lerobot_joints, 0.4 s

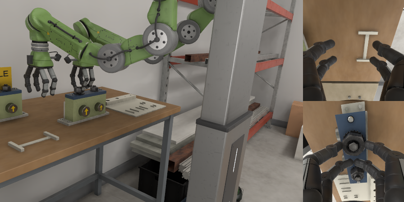R joints -38 35 8 68 124 143 166, 508 130 148, 0 0 -100, 100 -8 0, 37, tips 18 -26 147, 18 27 147, -18 8 141, -18 -8 141. L joints 21 -4 56 63 115 154 95, 487 352 164, -1 0 -100, -100 -1 1, 70, tips 18 43 146, 18 -43 146, -18 -43 146, -18 43 147. Torso joints 836. Base. Camera -428 957 426, 54 -80 -25, -81 -58 9
{"right_j1.pos": -37.5, "right_j2.pos": 35.0, "right_j3.pos": 7.9, "right_j4.pos": 67.6, "right_j5.pos": 123.8, "right_j6.pos": 142.8, "right_j7.pos": 165.9, "right_grip.pos": 29, "right_thumb_x.pos": 17.9, "right_thumb_y.pos": -25.9, "right_thumb_z.pos": 146.7, "right_index_x.pos": 18.4, "right_index_y.pos": 26.6, "right_index_z.pos": 146.6, "right_middle_x.pos": -18.4, "right_middle_y.pos": 7.7, "right_middle_z.pos": 141.3, "right_ring_x.pos": -18.4, "right_ring_y.pos": -7.9, "right_ring_z.pos": 141.3, "left_j1.pos": 20.7, "left_j2.pos": -4.3, "left_j3.pos": 56.2, "left_j4.pos": 63.1, "left_j5.pos": 114.5, "left_j6.pos": 154.2, "left_j7.pos": 94.5, "left_grip.pos": 55, "left_thumb_x.pos": 18.4, "left_thumb_y.pos": 43.0, "left_thumb_z.pos": 146.2, "left_index_x.pos": 18.4, "left_index_y.pos": -42.8, "left_index_z.pos": 146.3, "left_middle_x.pos": -18.4, "left_middle_y.pos": -42.7, "left_middle_z.pos": 146.3, "left_ring_x.pos": -18.4, "left_ring_y.pos": 42.9, "left_ring_z.pos": 146.8, "t1.pos": 835.5, "forward.pos": 0.0, "left.pos": 0.0, "turn_left.pos": 0.0}

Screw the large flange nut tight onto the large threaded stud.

{"right_j1.pos": -37.4, "right_j2.pos": 35.1, "right_j3.pos": 8.4, "right_j4.pos": 66.5, "right_j5.pos": 124.3, "right_j6.pos": 142.0, "right_j7.pos": 158.5, "right_grip.pos": 31, "right_thumb_x.pos": 17.9, "right_thumb_y.pos": -27.0, "right_thumb_z.pos": 146.8, "right_index_x.pos": 18.4, "right_index_y.pos": 27.7, "right_index_z.pos": 146.6, "right_middle_x.pos": -18.4, "right_middle_y.pos": 8.7, "right_middle_z.pos": 141.4, "right_ring_x.pos": -18.4, "right_ring_y.pos": -8.1, "right_ring_z.pos": 141.4, "left_j1.pos": 20.7, "left_j2.pos": -4.3, "left_j3.pos": 56.2, "left_j4.pos": 63.1, "left_j5.pos": 114.5, "left_j6.pos": 154.2, "left_j7.pos": 94.5, "left_grip.pos": 55, "left_thumb_x.pos": 18.4, "left_thumb_y.pos": 43.1, "left_thumb_z.pos": 146.2, "left_index_x.pos": 18.4, "left_index_y.pos": -42.7, "left_index_z.pos": 146.3, "left_middle_x.pos": -18.4, "left_middle_y.pos": -43.0, "left_middle_z.pos": 146.3, "left_ring_x.pos": -18.4, "left_ring_y.pos": 43.7, "left_ring_z.pos": 146.8, "t1.pos": 835.5, "forward.pos": 0.2, "left.pos": 0.0, "turn_left.pos": 0.0}
